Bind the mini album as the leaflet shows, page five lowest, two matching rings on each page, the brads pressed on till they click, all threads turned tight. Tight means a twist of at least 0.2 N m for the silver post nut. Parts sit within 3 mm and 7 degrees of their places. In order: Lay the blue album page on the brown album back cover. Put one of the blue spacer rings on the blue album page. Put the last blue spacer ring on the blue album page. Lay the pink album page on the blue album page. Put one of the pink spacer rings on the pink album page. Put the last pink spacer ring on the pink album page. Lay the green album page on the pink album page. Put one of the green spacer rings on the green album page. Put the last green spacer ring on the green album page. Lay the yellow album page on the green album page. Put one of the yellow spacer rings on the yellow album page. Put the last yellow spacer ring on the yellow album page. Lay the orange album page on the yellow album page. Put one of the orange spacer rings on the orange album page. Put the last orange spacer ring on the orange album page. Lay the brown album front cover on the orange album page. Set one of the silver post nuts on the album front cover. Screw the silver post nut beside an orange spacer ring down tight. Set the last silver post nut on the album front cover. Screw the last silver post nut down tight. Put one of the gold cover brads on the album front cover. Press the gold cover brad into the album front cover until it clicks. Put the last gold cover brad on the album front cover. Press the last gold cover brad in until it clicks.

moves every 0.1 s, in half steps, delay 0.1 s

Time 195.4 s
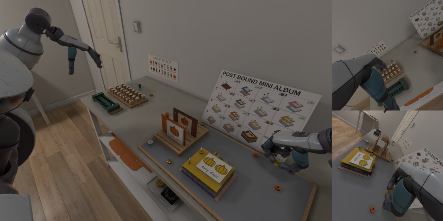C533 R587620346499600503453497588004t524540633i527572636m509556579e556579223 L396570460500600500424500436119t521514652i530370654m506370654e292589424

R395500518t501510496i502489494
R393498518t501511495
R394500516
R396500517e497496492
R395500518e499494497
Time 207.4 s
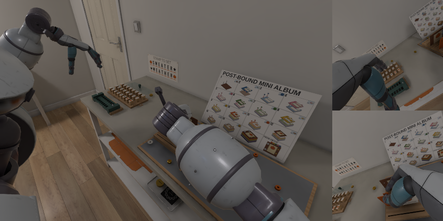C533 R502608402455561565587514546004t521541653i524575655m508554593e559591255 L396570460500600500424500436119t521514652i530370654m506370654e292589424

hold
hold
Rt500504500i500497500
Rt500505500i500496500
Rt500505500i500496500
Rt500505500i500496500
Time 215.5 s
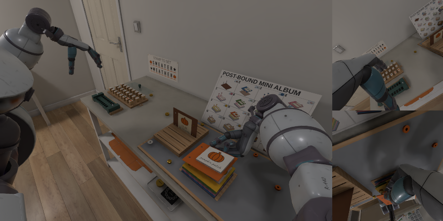C533 R546623370402519504515585450000t521550653i525567655m509556579e559578273 L396570460500600500424500436119t521514652i530370654m506370654e292589424

R500506500
hold
R500502500
hold
hold
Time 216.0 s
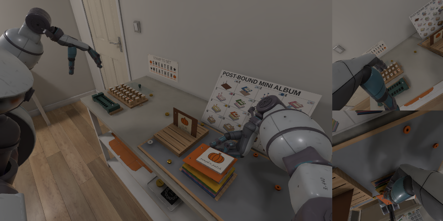C533 R546624370402519504515585450000t521551653i526567655m509556579e559579273 L396570460500600500424500436119t521514652i530370654m506370654e292589424

R500500500497500497500e501486503
R498500499494500493500e501474507
R497500501493500490500
R497500501492500490500e499472508
R498502499493500490500
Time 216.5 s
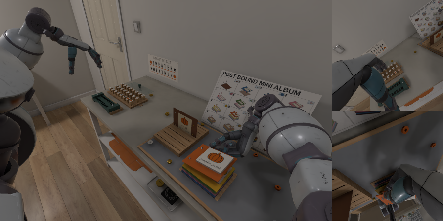C533 R546624370403524503519583447000t522551653i526567655m509556579e559574275 L396570460500600500424500436119t521514652i530370654m506370654e292589424

R499500502495500491500
R500502500
hold
R500500500498500499500
R500500500
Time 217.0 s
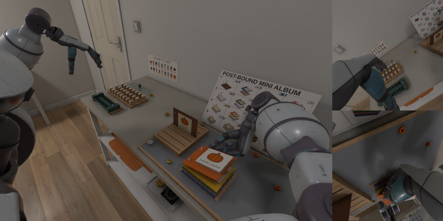C533 R546625370404529502523580444000t522551653i526567655m509556579e559572275 L396570460500600500424500436119t521514652i530370654m506370654e292589424

Rt507513495i501487495
R506500501t502504499i500496499
R513498499t500499500i500501500
R527492499e499480513
R542482499t501500500e496466514
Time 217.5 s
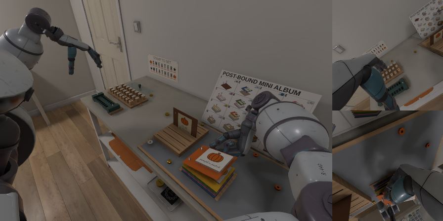C533 R547625370404529502523580444000t521549653i525569655m509556579e559571276 L396570460500600500424500436119t521514652i530370654m506370654e292589424

R539458500t501500500i500500499e496460514
R527440499t501496500i500503500m500499502e497464507
R518440499t500494500i499505500m500499507e496460505
R511456500t500494500m500500507e495462506
R504476500i499502500m500500507e497476503
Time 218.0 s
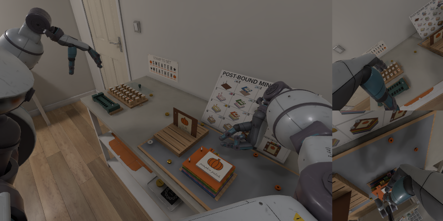C533 R555613370404529502523580444000t522545653i525572655m509555583e558561279 L396570460500600500423500436119t521514652i530370654m506370654e292589424

Rm500500507e499490502
Rm500499506
Rm500499504
Ri500501500
Rt500494502i499509502m500500501
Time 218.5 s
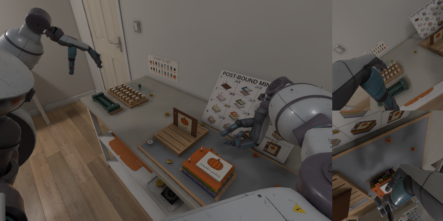C533 R556611370404529502523580444001t522543653i524574655m509554592e558559279 L396570460500600500423500436119t521514652i530370654m506370654e292589425

Rt499477503i497527503
Rt499460502i497543501
Rt501456499i499543497
Rt501464496i500530495
hold
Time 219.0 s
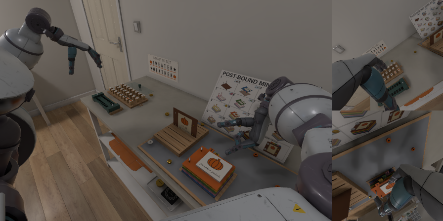C533 R556611370404529502523580444073t522495654i522623655m509554593e558559279 L396570460500600500424500436119t521514652i530370654m506370654e292589425

hold
hold
hold
hold
R504502502504494500500t500507501i500490502
R509506504510488498500t500510501i500487502
